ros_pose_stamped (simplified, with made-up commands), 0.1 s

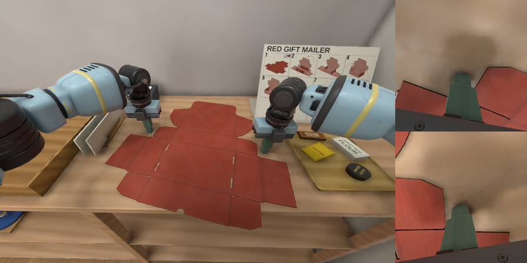R 575 -225 862, 0 -1 -100, -2 -100 1, 0. L 674 197 862, 1 -1 -100, 0 -100 1, 0. Base. Head 1 41. Camera 217 1 1256, 75 1 -66, 1 -100 0
right_pose: {position: {x: 0.5747, y: -0.2247, z: 0.8621}, orientation: {x: 1.000, y: -0.010, z: 0.001, w: 0.003}}
right_gripper: {position: 0.0000}
left_pose: {position: {x: 0.6742, y: 0.1966, z: 0.8622}, orientation: {x: 1.000, y: 0.001, z: 0.005, w: 0.004}}
left_gripper: {position: 0.0000}
base: {forward: 0.0000, left: 0.0000, turn_left: 0.000}
head: {pan: 0.013, tilt: 0.722}

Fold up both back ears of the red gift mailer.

right_pose: {position: {x: 0.5755, y: -0.2138, z: 0.8611}, orientation: {x: 1.000, y: -0.009, z: 0.002, w: -0.001}}
right_gripper: {position: 0.0002}
left_pose: {position: {x: 0.6714, y: 0.1846, z: 0.8612}, orientation: {x: 1.000, y: -0.001, z: 0.003, w: 0.007}}
base: {forward: -0.0001, left: -0.0001, turn_left: 0.000}
